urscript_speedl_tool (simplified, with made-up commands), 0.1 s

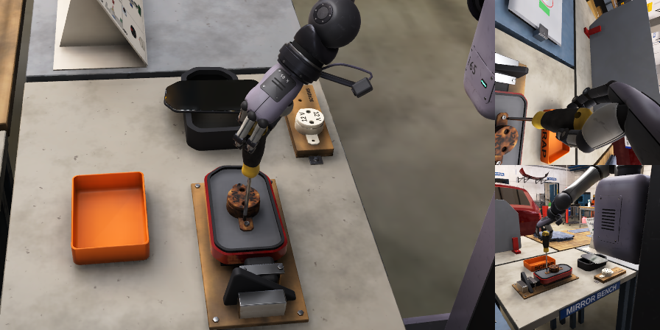R 51 733 877, -26 95 20, -63 -1 -78, 26, tips 13 17 104, 21 56 105, 6 56 105, -8 36 46. Base. Camera 969, 4 67 74, 100 -6 0

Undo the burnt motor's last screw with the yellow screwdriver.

speedl(in_tool([-0.003, 0.008, -0.002, 0.71, -0.01, 2.07]), a=5)
rq_move(221)
set_thumb([0.000, 0.000, 0.000])
set_index([0.000, 0.000, 0.000])
set_middle([0.000, 0.000, 0.000])
set_ring([0.000, 0.000, 0.000])
set_base([0.000, 0.000, 0.00])
